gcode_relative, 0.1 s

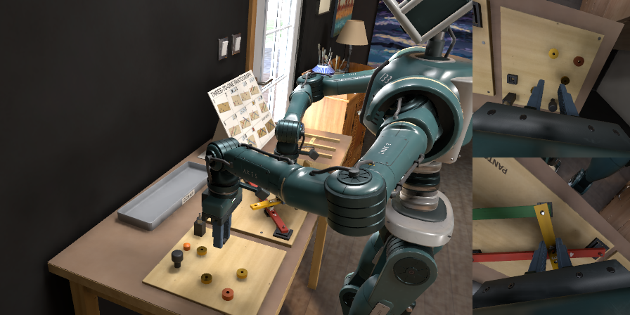R 335 88 51, -1 0 -100, -76 64 1, 19. L 389 400 99, 0 0 -100, 1 100 0, 28. Base. Camera 102 1058 642, 33 -84 -43, -92 -39 4

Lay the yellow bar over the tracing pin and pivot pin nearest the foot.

T1 G91 G1 X-1.3 Y0.2 Z0.1 A0.0 B0.0 C0.0 S0.3
